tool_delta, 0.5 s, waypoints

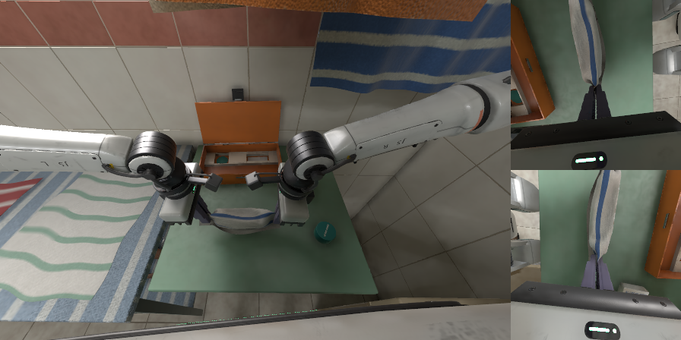R 63 445 212, -9 99 7, 3 -6 100, 3. L -140 448 216, 9 99 7, -3 7 -100, 4. Base. Head -4 49. Camera 520, 0 75 66, 100 0 0

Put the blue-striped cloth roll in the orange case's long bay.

R523702481475502490498 L481310474527498493496 B500500500
